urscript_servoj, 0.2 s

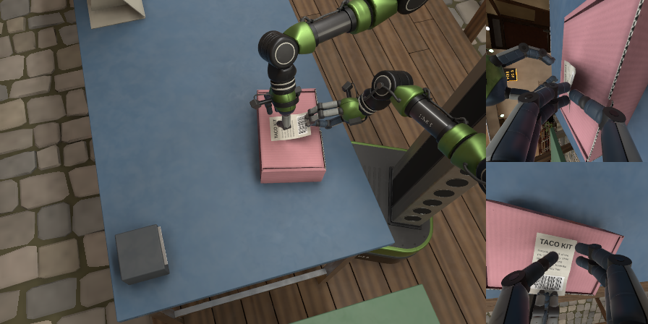R joints -36 20 69 32 -86 93, 467 111 131, 8 -12 -99, 52 -84 14, 25, tips 0 -22 146, 12 21 146, -12 20 146. L joints -53 -26 102 -26 -66 73, 373 104 123, 90 19 -39, -39 -8 -92, 0, tips 0 12 144, 12 -3 145, -12 -2 146. Torso joints 807. Base. Camera 460 718 1105, 7 -42 -90, -99 -17 0
servoj([-0.6331, 0.3428, 1.2038, 0.5564, -1.5054, 1.6235]) # right
rq_move(204) # right
set_thumb([0.000, -0.022, 0.146]) # right
set_index([0.012, 0.021, 0.146]) # right
set_middle([-0.012, 0.020, 0.146]) # right
servoj([-0.9181, -0.4501, 1.7797, -0.4624, -1.1595, 1.2747]) # left
rq_move(255) # left
set_thumb([0.000, 0.012, 0.144]) # left
set_index([0.012, -0.003, 0.145]) # left
set_middle([-0.012, -0.002, 0.146]) # left
set_torso([0.807])
set_base([0.000, 0.000, 0.0000])

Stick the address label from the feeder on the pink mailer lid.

servoj([-0.6364, 0.3421, 1.1586, 0.5585, -1.4640, 1.6020]) # right
set_index([0.012, 0.020, 0.147]) # right
set_middle([-0.012, 0.021, 0.146]) # right
servoj([-0.8497, -0.4441, 1.8194, -0.3258, -1.2156, 1.1451]) # left
rq_move(254) # left
set_thumb([0.000, 0.008, 0.143]) # left
set_index([0.012, 0.000, 0.144]) # left
set_middle([-0.012, 0.001, 0.144]) # left
